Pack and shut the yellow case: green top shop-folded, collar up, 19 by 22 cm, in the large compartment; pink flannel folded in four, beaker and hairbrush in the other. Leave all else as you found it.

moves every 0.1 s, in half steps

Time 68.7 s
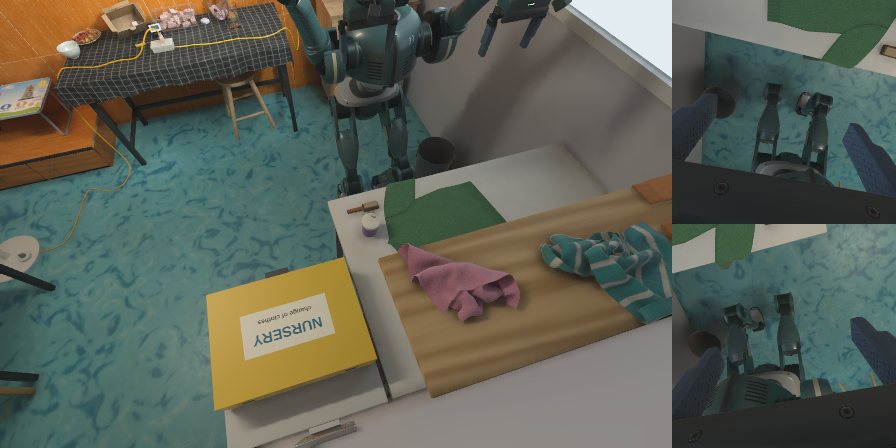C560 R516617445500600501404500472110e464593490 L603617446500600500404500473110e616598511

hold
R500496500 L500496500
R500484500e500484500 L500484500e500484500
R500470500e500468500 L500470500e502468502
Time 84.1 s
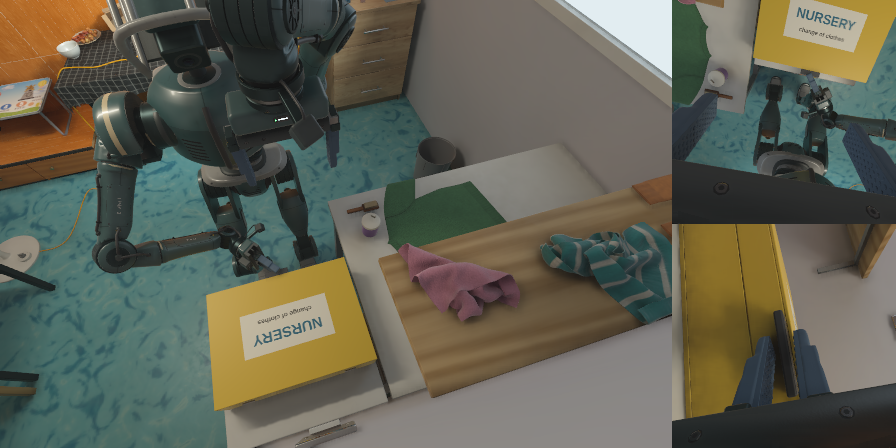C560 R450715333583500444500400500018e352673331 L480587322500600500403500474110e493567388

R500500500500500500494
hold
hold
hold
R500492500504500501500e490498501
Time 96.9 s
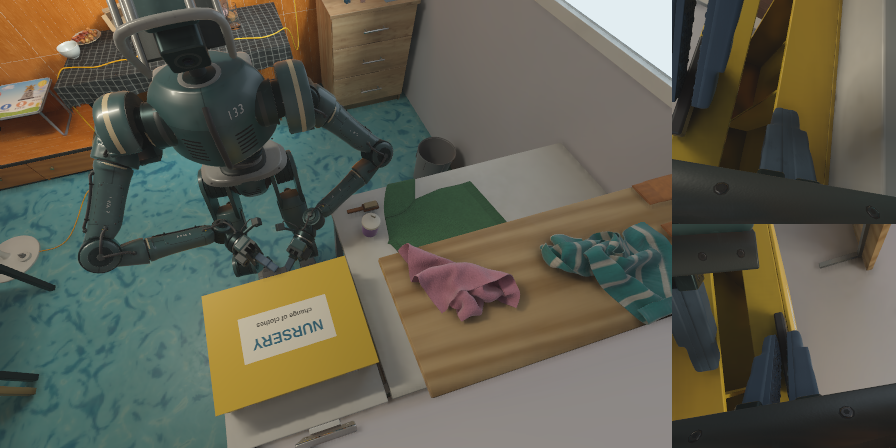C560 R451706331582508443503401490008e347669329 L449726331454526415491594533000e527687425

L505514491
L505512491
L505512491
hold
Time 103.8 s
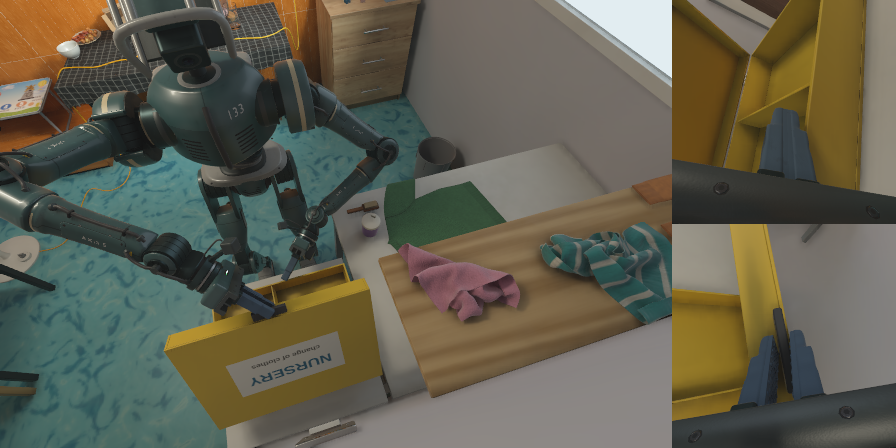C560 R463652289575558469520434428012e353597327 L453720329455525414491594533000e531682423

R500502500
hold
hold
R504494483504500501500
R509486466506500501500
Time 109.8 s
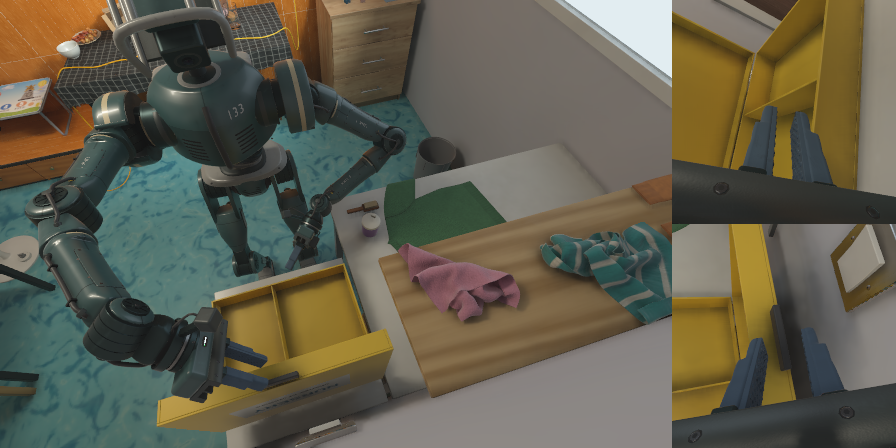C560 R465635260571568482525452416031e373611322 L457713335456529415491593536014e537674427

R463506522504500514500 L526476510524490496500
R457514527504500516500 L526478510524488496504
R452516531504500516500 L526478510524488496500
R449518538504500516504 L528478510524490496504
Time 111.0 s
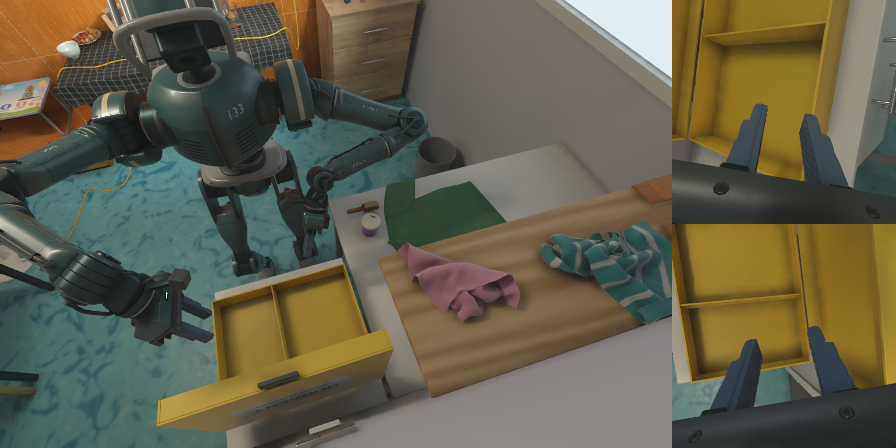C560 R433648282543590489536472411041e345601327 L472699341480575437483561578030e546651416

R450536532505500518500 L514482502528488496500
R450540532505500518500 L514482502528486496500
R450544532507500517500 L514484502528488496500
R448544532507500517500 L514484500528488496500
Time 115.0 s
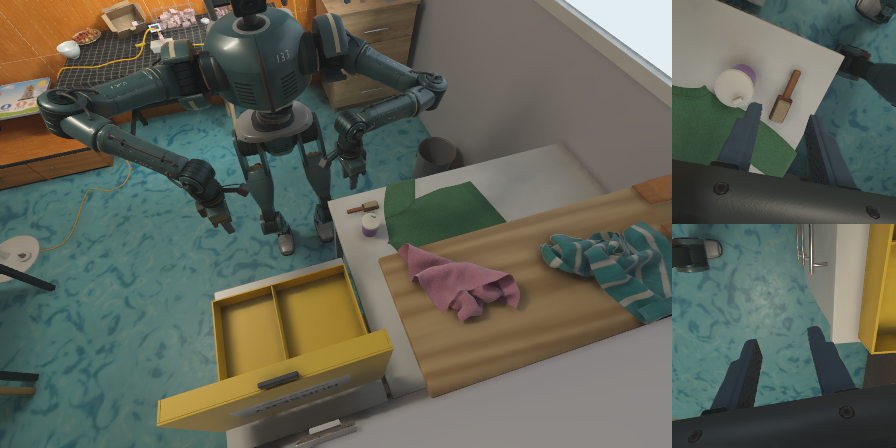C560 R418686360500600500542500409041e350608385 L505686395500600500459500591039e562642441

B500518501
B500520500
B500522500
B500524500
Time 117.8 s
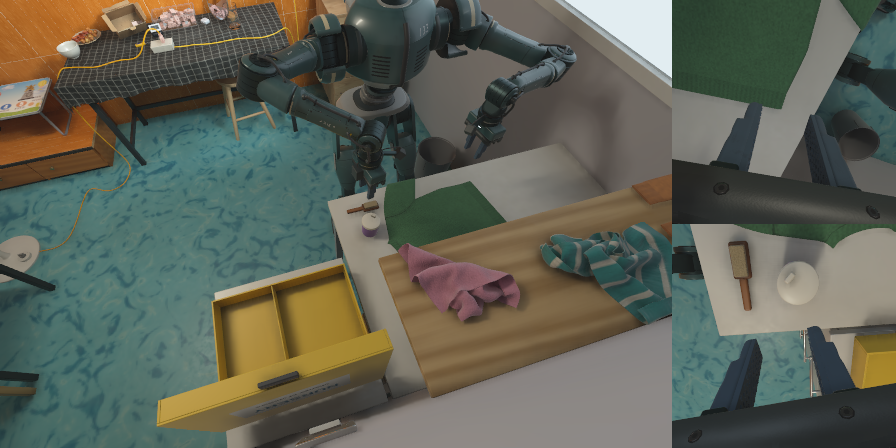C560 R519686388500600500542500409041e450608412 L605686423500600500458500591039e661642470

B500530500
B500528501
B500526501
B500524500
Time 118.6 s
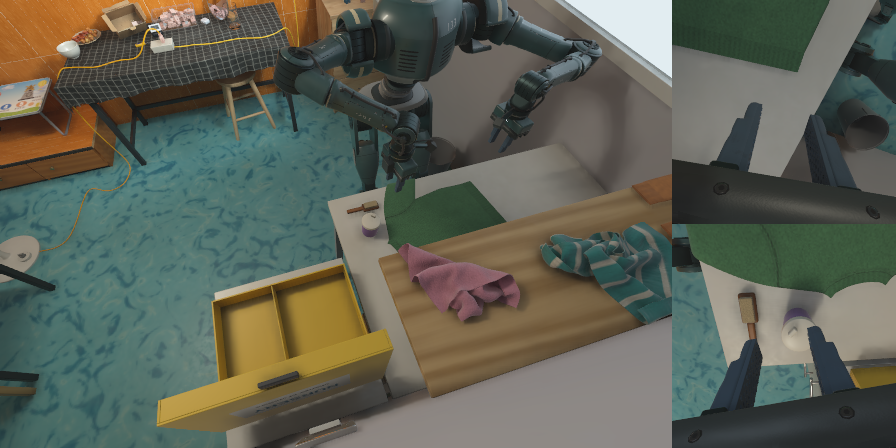C560 R539686393500600500542500409041e471608417 L625686429500600500458500591039e682642476

B500513500
B500510500
B500508500
B500506500
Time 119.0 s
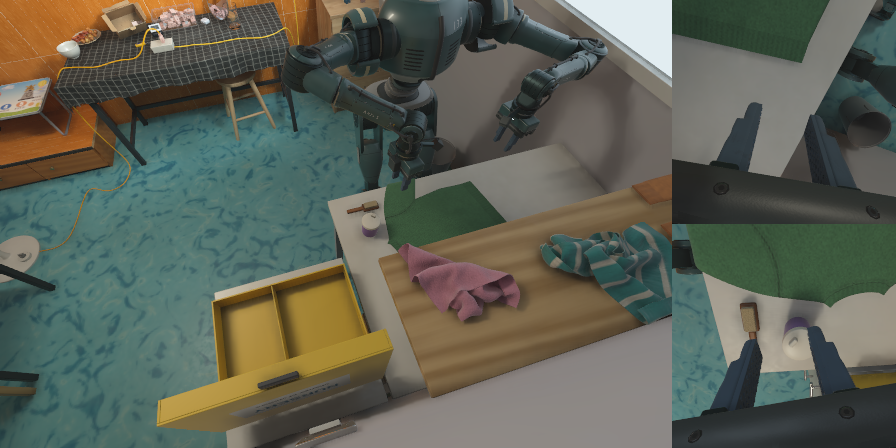C560 R543686395500600500542500409041e476608419 L630686430500600500458500591039e687642477

hold
hold
hold
R500542512 L490542501
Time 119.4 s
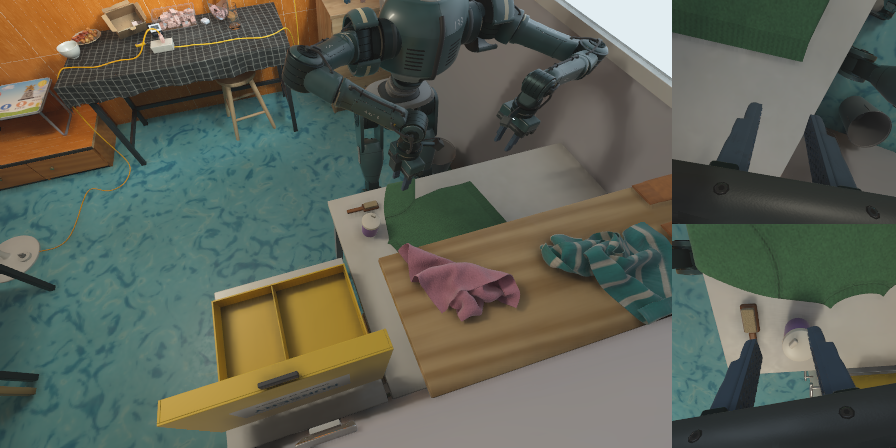C560 R544687395500600500542500409041e476608419 L629687430500600500458500591039e687642477

R502584524500500500497 L481584505
R500596526e504554483 L477594505
R500590524e502552486 L477588505
R500582524 L481582507
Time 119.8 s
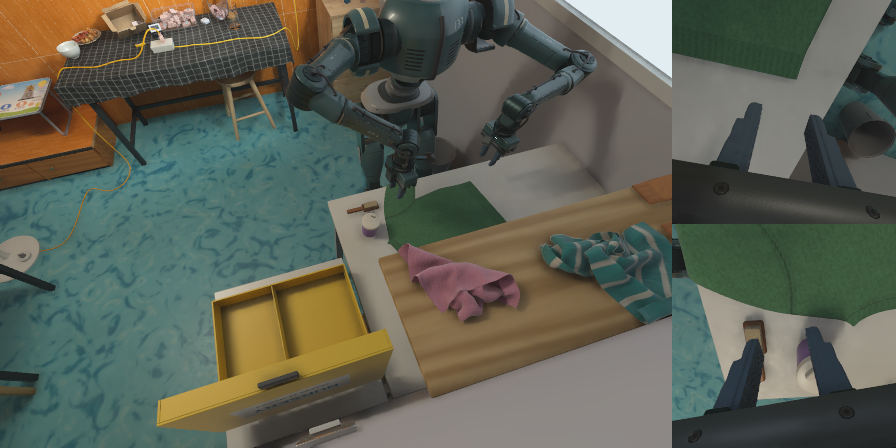C560 R544708401500600500542500409038e477618416 L624708432500600500458500591039e685651477

R499578522500498500500e508546489 L482578505
R499572518e509546491 L484572502
R500566516e509546493 L484566504500498500497
R500558514e505544495 L488560504500498500497
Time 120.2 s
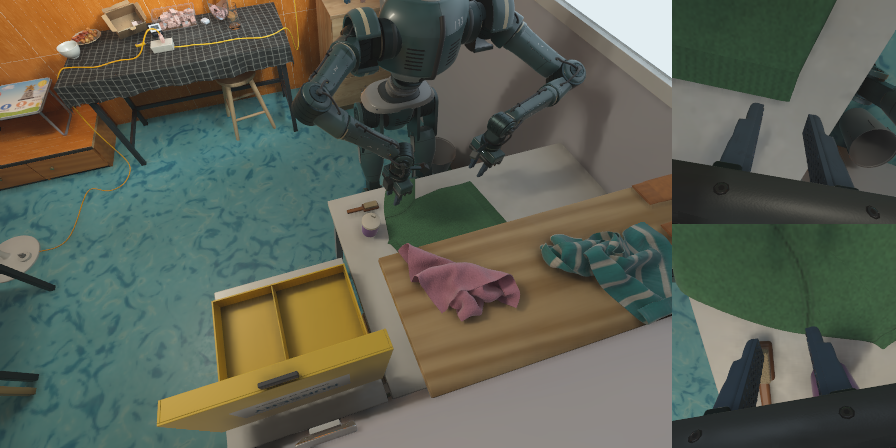C560 R544724405500600500543500410038e480628413 L621724432500600500457500590036e682659476

R499552510500500500497e509532495 L492552501
R499546506500500500497e510526497 L494544501e496512501
R501540504e504532499 L496540503e492512501
R498534502e500534502 L498534500
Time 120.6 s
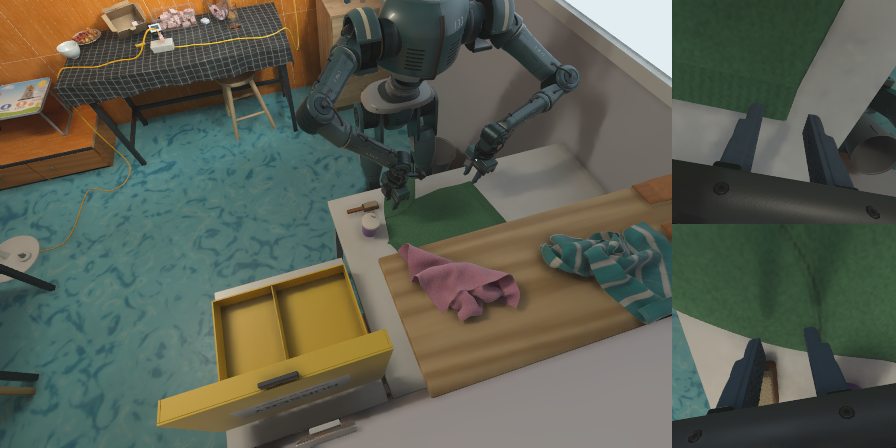C560 R544733406500600500543500410035e481636413 L620733433500600500457500590036e680663476

R498530502e500528502 L500530500
R500526500e502522502 L500526498
R500524500 L500522500
R500518500 L500518502
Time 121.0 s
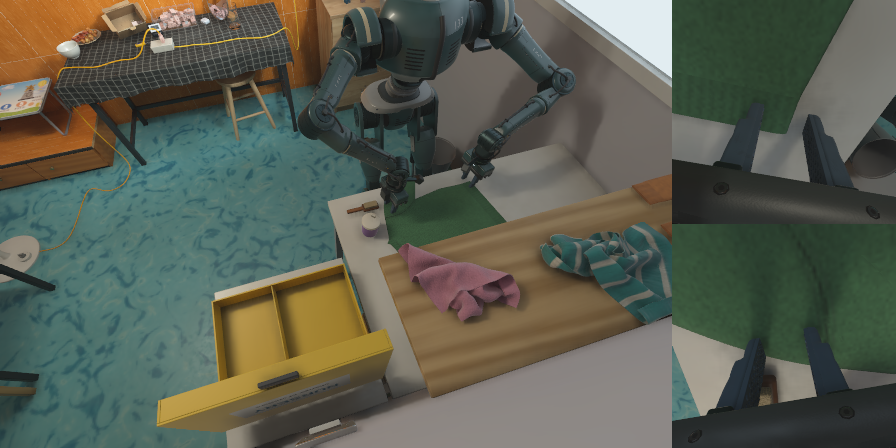C560 R543739406500600501543500410035e482641413 L620739433500600500457500590036e679666476

R500512500 L500514500
R500506500
hold
hold
R500504500 L500502500
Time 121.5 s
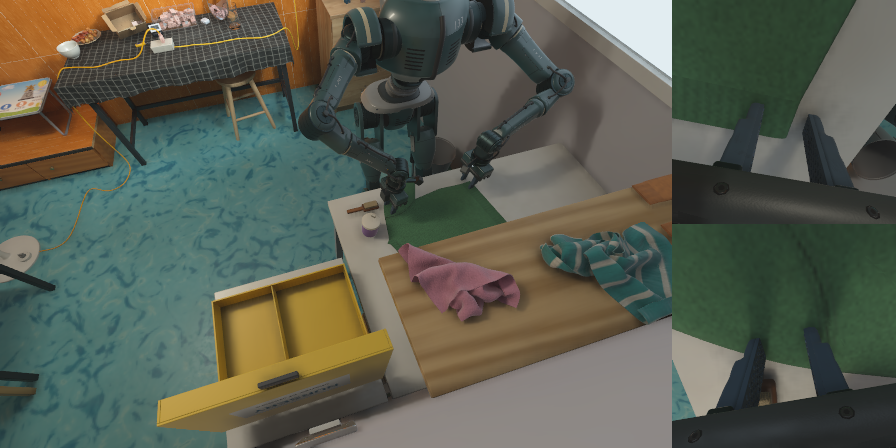C560 R544740406500600500543500410035e482642413 L620740433500600500457500590036e678667477

R500506500 L500504500
R500508500 L500506500
R500510500 L500506500
hold
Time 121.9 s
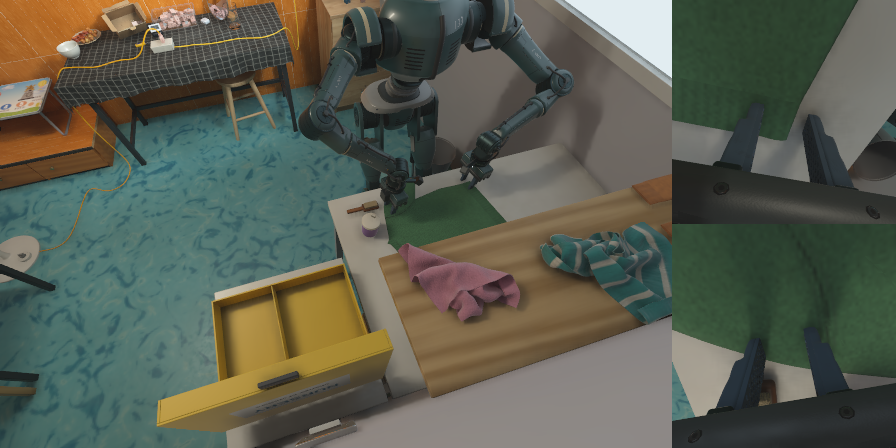C560 R544740406500600500543500410035e482642413 L620741433500600500457500590036e678667477

hold
R500506500
R500504500500498500490 L500502500500500500493
R500504500500498500490
hold
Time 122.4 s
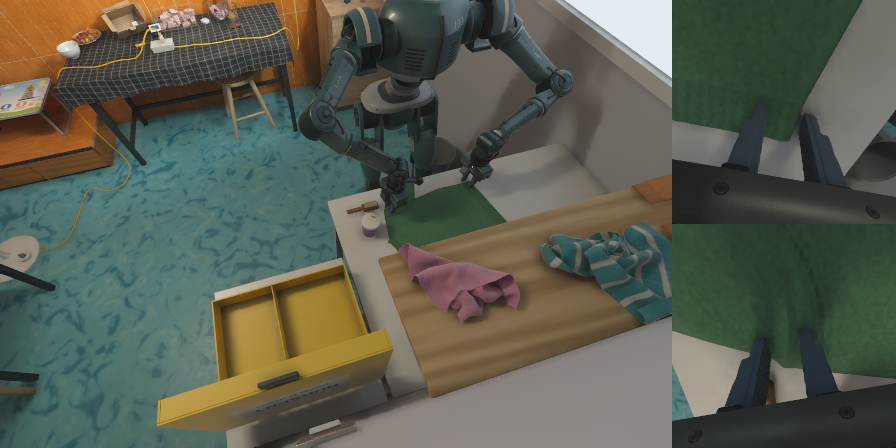C560 R544740406500600500543500410025e482642413 L620741433500600500457501590029e678667477

R498504502500500500503
R498504502500500500495 L500502500500500500493
hold
hold
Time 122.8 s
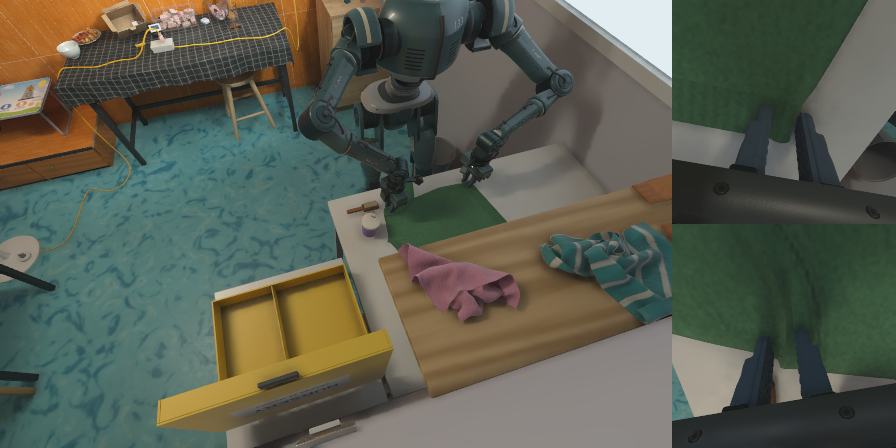C560 R544740406501600500544499410020e482642413 L620741433500600499457501590022e678667477

hold
hold
hold
hold
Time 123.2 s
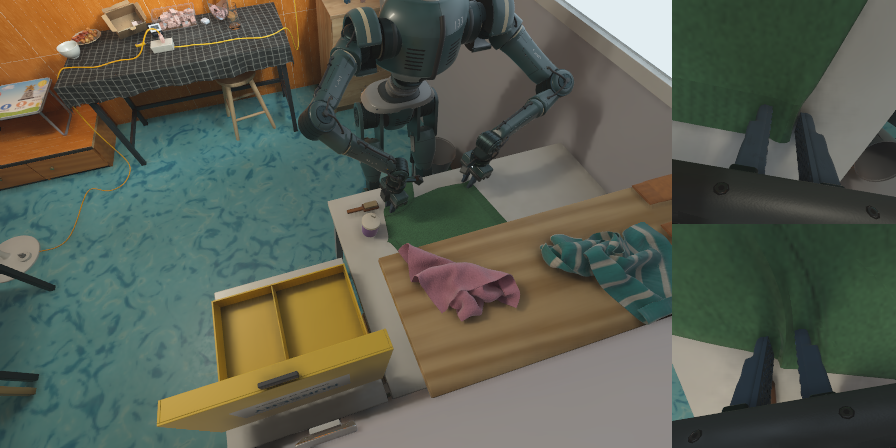C560 R544740406501600500544499410020e482642413 L620741433500600499457501590022e678667477

hold
hold
hold
hold
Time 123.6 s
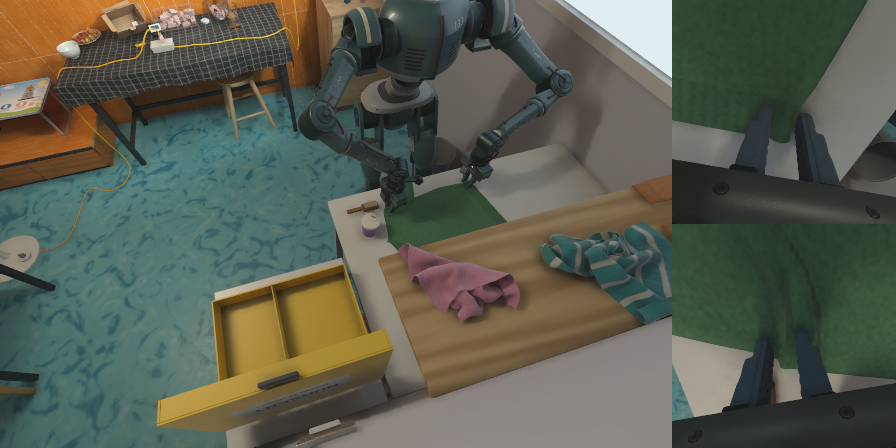C560 R544740406501600500544499410020e482642413 L620741433500600499457501590022e678667477

hold
hold
hold
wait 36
R498504500500502502490 L500502500502500500490
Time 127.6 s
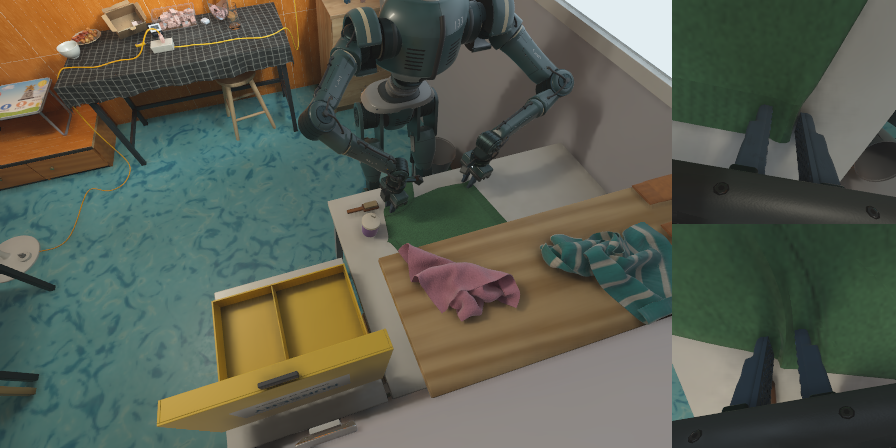C560 R544740406501600500544499410020e482642413 L620741433500600499457501590022e678667477

R498504500500502502490 L500502500502500500490
R500504500500500500497 L500502500500500502490
R500504500502500500504
L500502500500500500504
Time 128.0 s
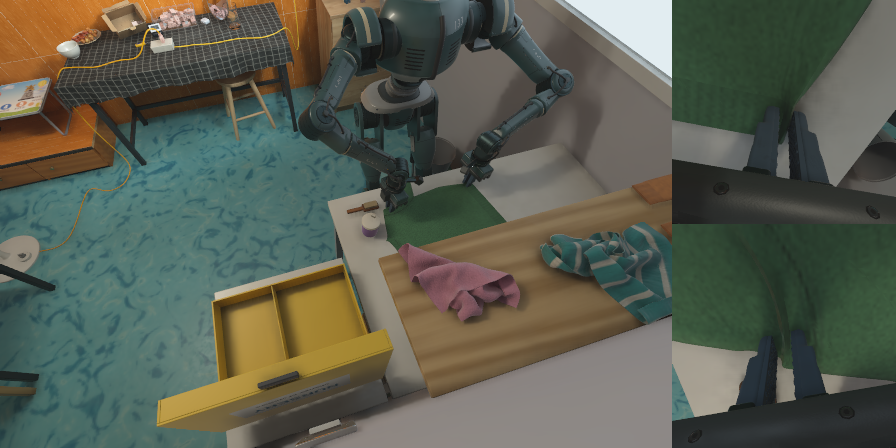C560 R544740406500600500543500410014e482642413 L620741433500600500457500590011e678667477

hold
hold
R498504500500500500493 L500502500500500500493
hold
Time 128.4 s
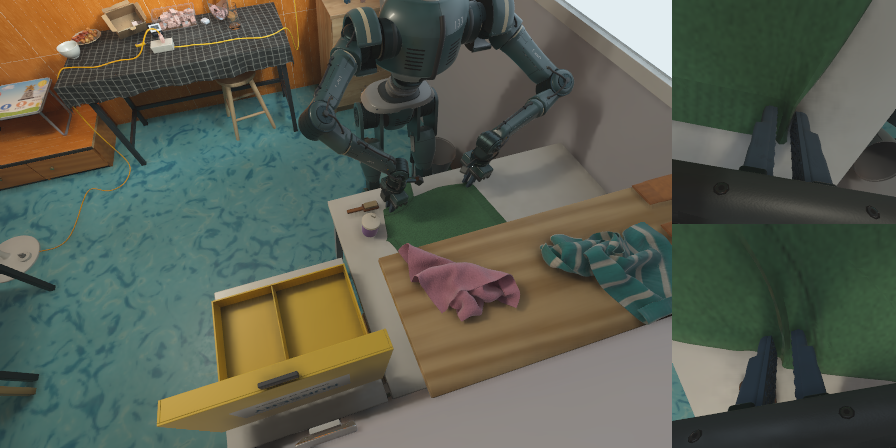C560 R544740406501600500543500410012e482642413 L620741433500600499457501590010e678667477

hold
R498504502500500502503 L500502500502500500503
R498504502500500502495 L500502500502500500495
hold
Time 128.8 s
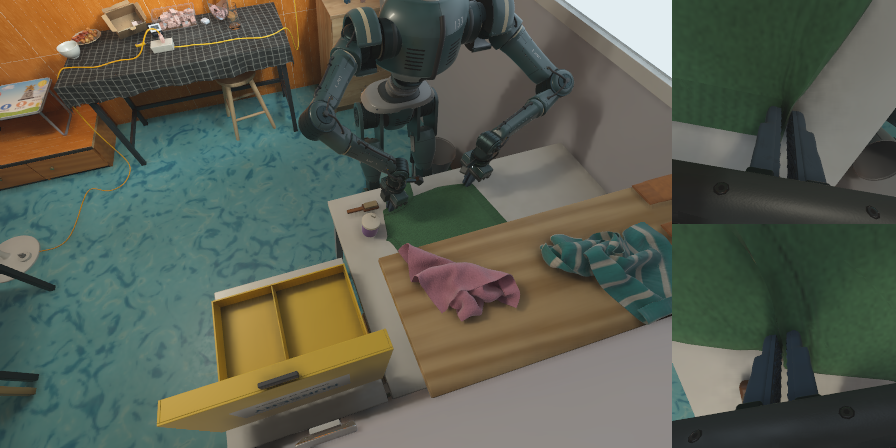C560 R544740406500600500543500410004e482642413 L620741433500600500457500590005e678667477

hold
hold
hold
hold
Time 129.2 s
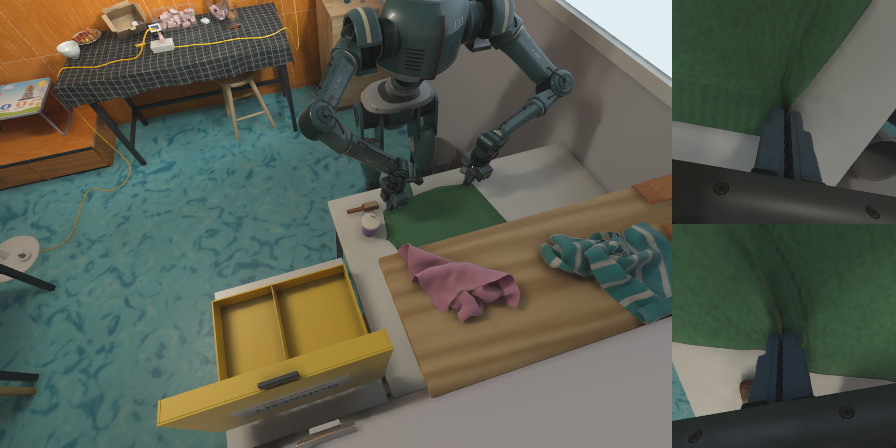C560 R544740406500600500543500410002e482642413 L620741433500600500457500590003e678667477

hold
hold
hold
hold
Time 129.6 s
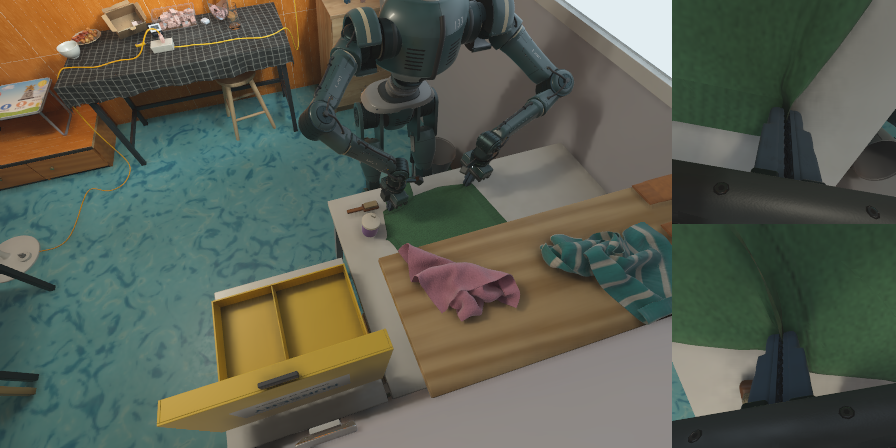C560 R544740406500600500543500410002e482642413 L620741433500600500457500590003e678667477

hold
hold
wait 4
R504502524 L507502521
R509502547 L512500543
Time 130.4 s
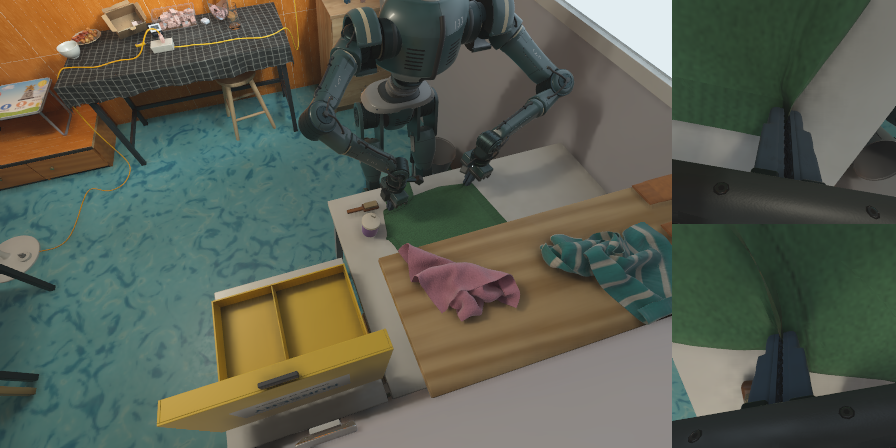C560 R544740408500600500543500410002e482642413 L620741434500600500457500590003e679667478

R514500551 L515498546
R512498541 L514498540
R513496530 L511496533
R512494525 L510494525
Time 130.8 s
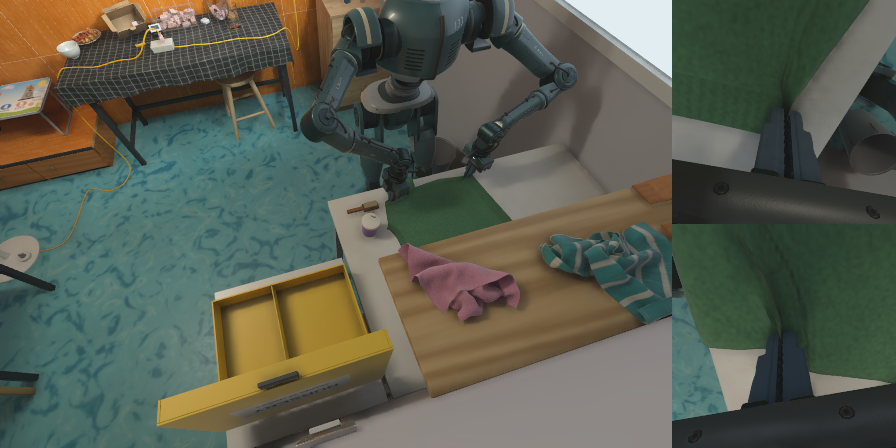C560 R547740417500600500543500410002e484644413 L623740443500600500457500590003e683666484

R511494517e509494495 L509494517
R509492507 L508494511
R510482497502500500500 L505488503507500503500
R508474489506500501500 L503484495513500506500
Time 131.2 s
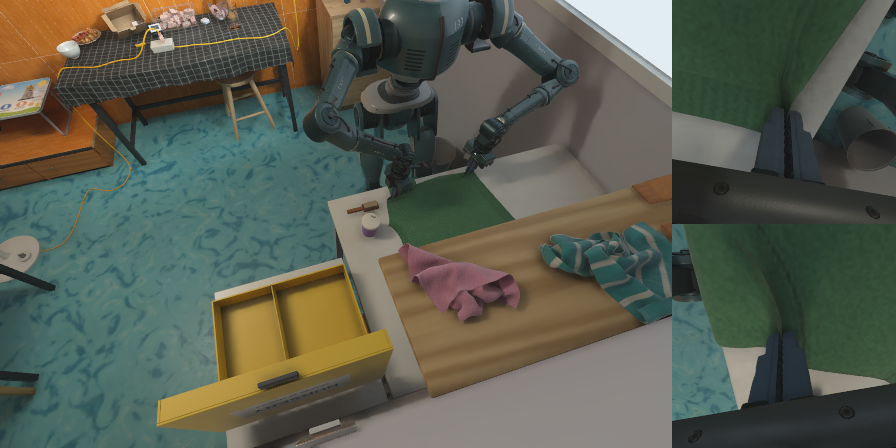C560 R549737419500600501543501410002e485642412 L625739446499600502457498590003e685664487

R509470478507500503500 L506484489515500506500
R514468472507500503500 L506482485513500506500
R515470467507500503500 L506482483515500508500
R515474465507500505500 L509484480517500508500
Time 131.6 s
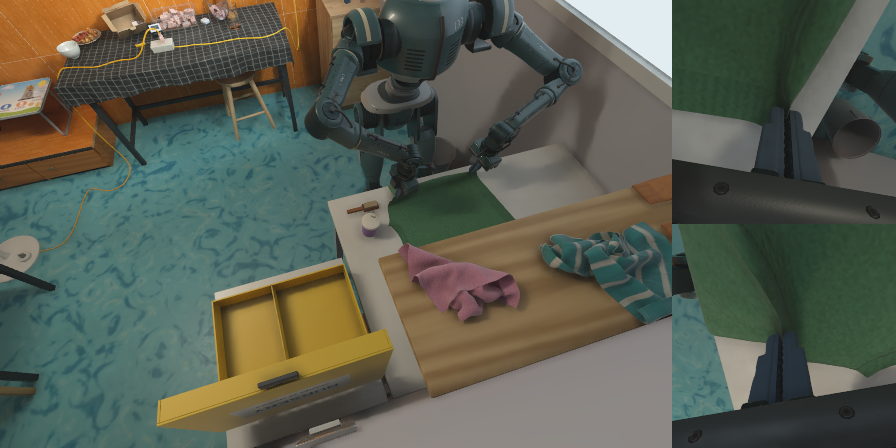C560 R551730413498600506543506410002e487638411 L626735443494599513458486589003e685662484

R515482463509500505500 L511488478517500508500
R518488461509500503500 L511492476515498508500
R518498459509500505500 L512496474515498508500
R518508461509500505500 L513502476515500508500
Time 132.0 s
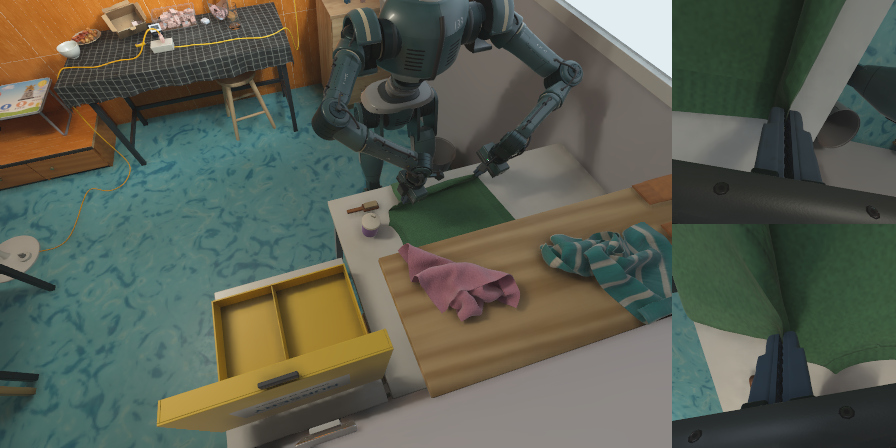C560 R555727404494599513543514411002e493638409 L628733438488596525458472587003e683662480

R518516461509500505500 L511506478517500508500
R517518463509500505500 L509508478517500508500
R514522470509500505500e542516496 L509510480515500506500
R510524474507500503500 L510510484513500506500e482502476
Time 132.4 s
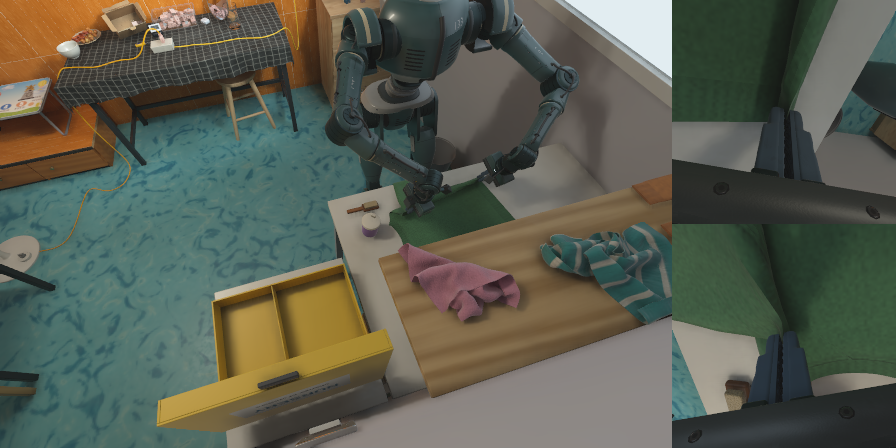C560 R559731397491598520542522412002e502642408 L630734433482591537461459582003e679664474

R509526478505500503500 L508512487513500506500
R506528485505500503500 L506512487513500506500
R505518491 L503508493
L502502498502500502500
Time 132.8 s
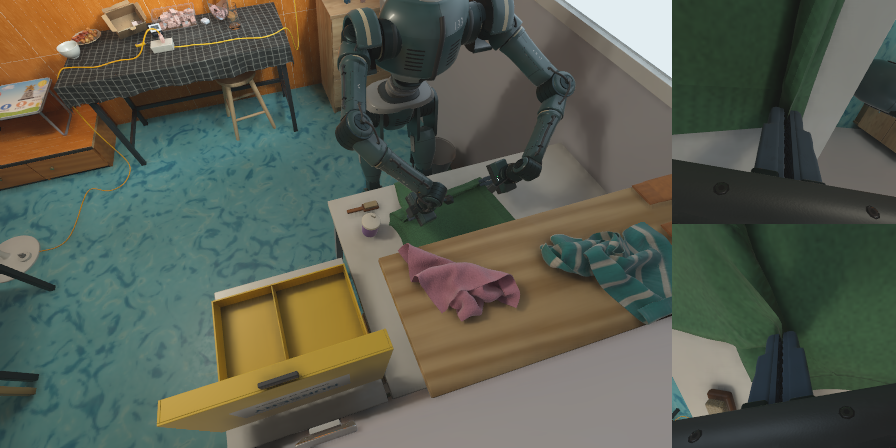C560 R561737393489597523541526413002e507647408 L632737431479587545462450578003e675664470

L500500500
hold
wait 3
R500500498
hold
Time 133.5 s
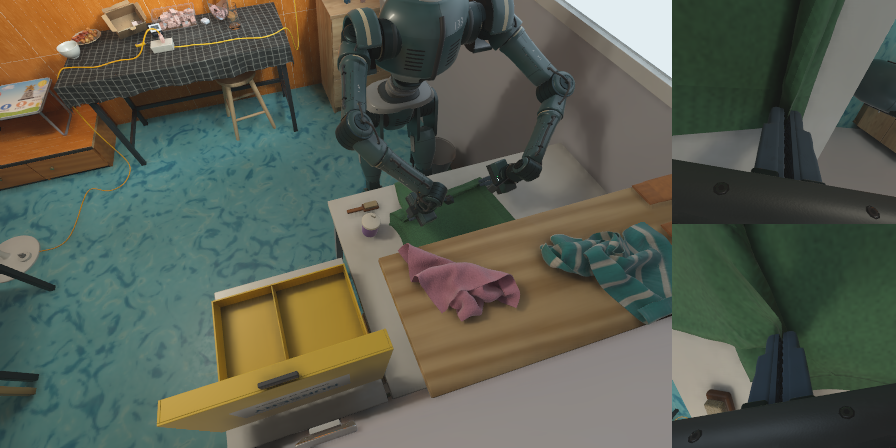C560 R561736393489597523542525413002e507647408 L632737431478587545463450578003e675665470

hold
hold
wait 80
L502498498500500500521
L501496494500500500523
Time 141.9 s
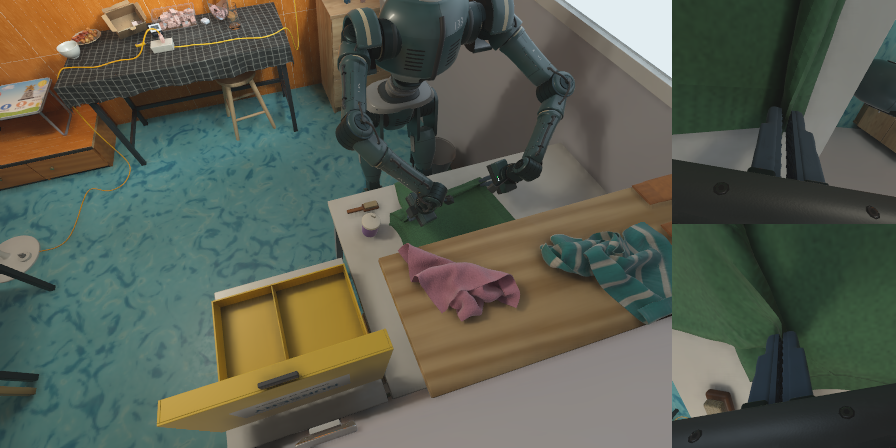C560 R561737393489597523542525413002e507647408 L632736430478587545463450578011e675664470

R500498500498500498500 L502490490
R500498500495500497500 L506484487500500500513
R500500500493500497500 L508478485
R500500500493500497500 L508474485
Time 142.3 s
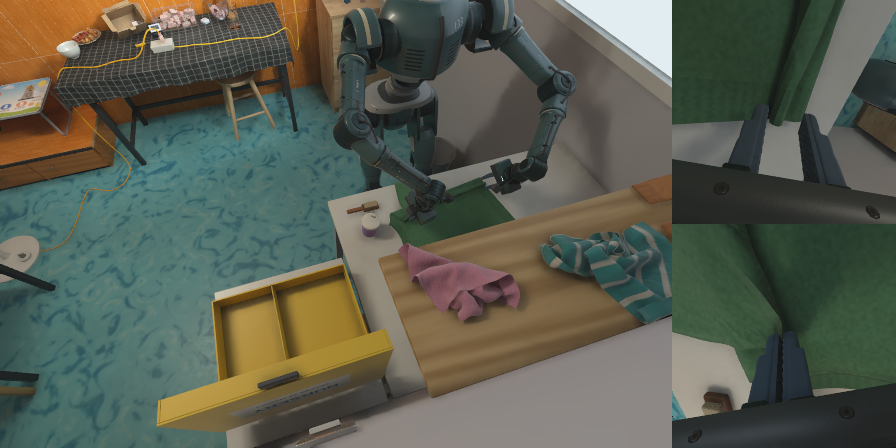C560 R561736393491598519542521412002e506646408 L633732427478587545463450578028e674663469

R500500500493500497500 L506472489
R500500500493500497500 L505472491500498500506
R500500500493500497500 L502472498494490501500
R500500502493500497500 L496474503486484500504
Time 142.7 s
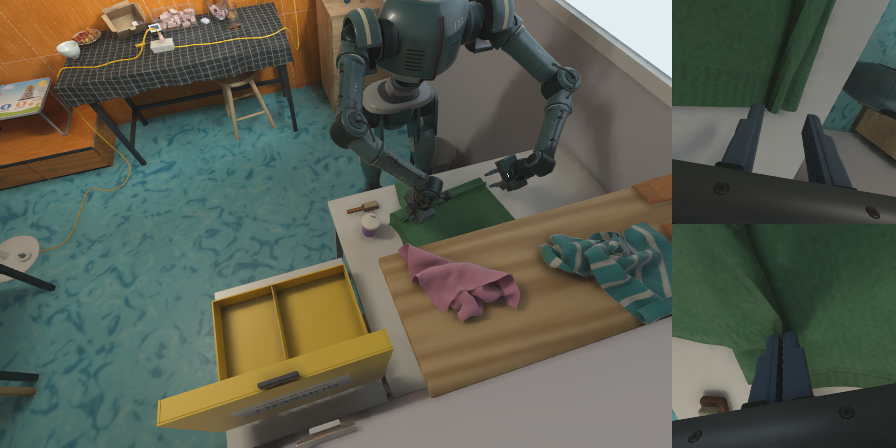C560 R561736393493599514542516411002e504645408 L634726426476588541459453578038e676660470

R500502500491500495500 L493476507482480501500
R500502500491500495500 L489476510482478501504
R500502500491500495500 L486476512484478500500
R500500500491500497500 L482476517484478500504
